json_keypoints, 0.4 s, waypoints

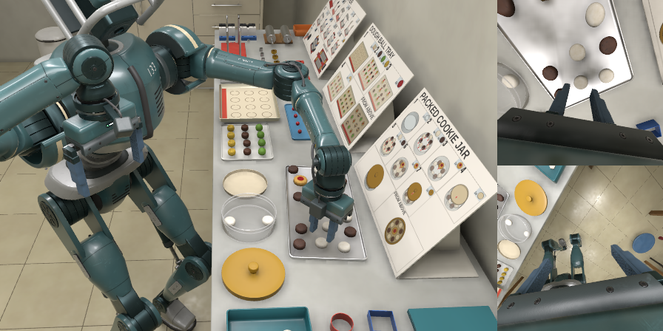R 324 -231 330, 0 0 -100, 0 -100 0, 110. L 576 128 52, 0 1 -100, 100 -10 0, 38. Base. Camera 886 -596 821, -47 65 -60, 80 60 1
{"right": {"points": [324.0, -230.6, 450.5, 324.0, -165.5, 330.5, 323.9, -295.5, 330.4]}, "left": {"points": [576.3, 127.6, 171.7, 605.2, 125.4, 51.7, 547.6, 131.1, 51.7]}, "base": [0.0, 0.0, 0.000]}

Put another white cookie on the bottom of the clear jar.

{"right": {"points": [324.1, -230.6, 450.4, 324.1, -165.5, 330.5, 324.0, -295.5, 330.4]}, "left": {"points": [576.0, 125.1, 139.9, 605.7, 123.6, 20.1, 548.0, 129.3, 19.8]}, "base": [-0.1, 0.0, 0.000]}
